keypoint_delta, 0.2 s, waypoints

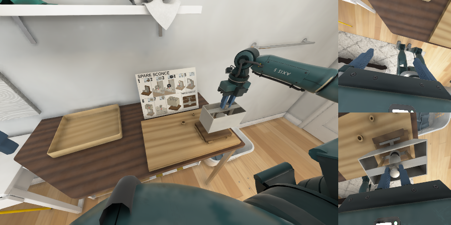R 268 337 417, -1 100 0, 97 1 24, 24. L -365 194 95, 0 100 0, 95 0 31, 110. Base. Camera 572, 0 68 73, 100 0 0

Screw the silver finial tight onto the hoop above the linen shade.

R500500500509500516491500484 B500500500
